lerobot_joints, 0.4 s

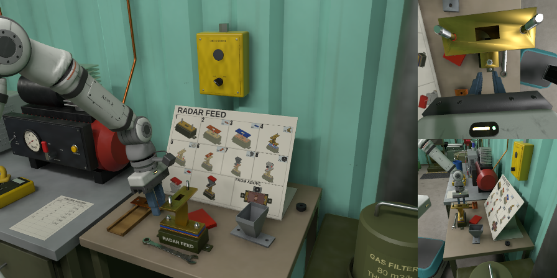R joints -8 22 115 -18 41 -88, 537 18 83, 7 -19 -98, -95 -32 -1, 22. Torso joints 424. Camera 68 -677 612, 64 67 -38, 71 -71 -5
{"j1.pos": -7.5, "j2.pos": 22.4, "j3.pos": 115.2, "j4.pos": -17.6, "j5.pos": 40.9, "j6.pos": -87.8, "grip.pos": 20, "t1.pos": 423.9}

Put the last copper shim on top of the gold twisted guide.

{"j1.pos": -14.2, "j2.pos": 29.3, "j3.pos": 103.8, "j4.pos": -4.7, "j5.pos": 46.2, "j6.pos": -90.6, "grip.pos": 49, "t1.pos": 423.9}
